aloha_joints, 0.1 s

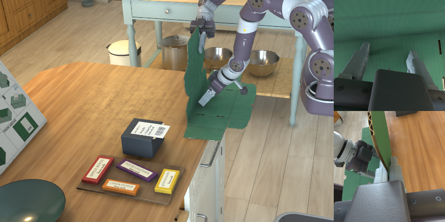R joints 7 51 7 71 -121 -78 53, 553 -63 190, -5 86 -51, 100 4 -3, 7. L joints -25 34 33 100 18 -23 -6, 499 14 21, 57 -13 -81, -22 -98 0, 70. Torso joints 786. Base. Camera 64 1664 983, 30 -81 -51, -95 -32 -5
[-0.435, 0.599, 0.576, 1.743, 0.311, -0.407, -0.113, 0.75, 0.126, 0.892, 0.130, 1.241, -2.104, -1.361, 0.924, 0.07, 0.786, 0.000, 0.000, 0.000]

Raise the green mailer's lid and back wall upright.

[-0.413, 0.571, 0.585, 1.765, 0.285, -0.408, -0.093, 0.75, 0.123, 0.902, 0.129, 1.233, -2.106, -1.364, 0.929, 0.00, 0.785, 0.000, 0.000, 0.000]
